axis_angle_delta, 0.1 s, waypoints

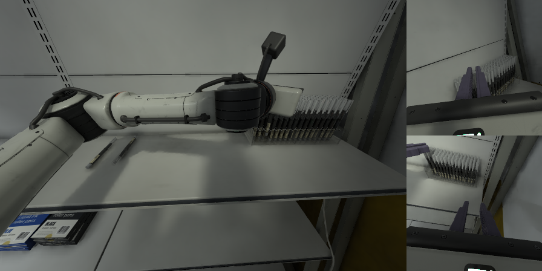R 405 -405 1313, 70 23 -67, 31 -95 0, 30. L 586 -95 1278, 90 -43 -8, -43 -90 0, 10. Base. Head 13 31. Camera 158 20 1366, 84 20 -51, 23 -97 0

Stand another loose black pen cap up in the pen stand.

right position: 0.0 0.0 0.1; rotation: 0.49 -0.33 0.81 0.5
left position: 0.0 0.2 -1.4; rotation: -0.92 -0.36 -0.14 0.4; gripper: 0.0
base: 0.0 0.0 0.0
head: -0.2 -0.1
